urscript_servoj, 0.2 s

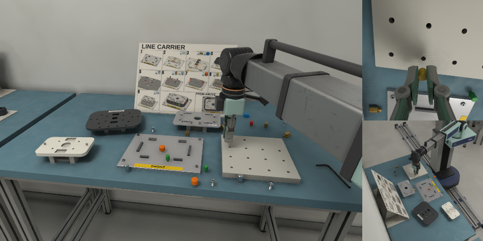R joints 67 91 127 113 0 -91 103, 325 -645 910, 0 0 -100, -18 98 0, 11. Torso joints 630. Base. Camera 385 -22 1279, 12 -88 -46, -99 -14 0
servoj([1.1685, 1.5957, 0.127, 0.113, 0.0032, -1.5928, 1.7909])
rq_move(227)
set_torso([0.630])
set_base([0.000, 0.000, 0.0000])

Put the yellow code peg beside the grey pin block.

servoj([1.1784, 1.5918, 0.126, 0.112, -0.0004, -1.5901, 1.7804])
rq_move(255)
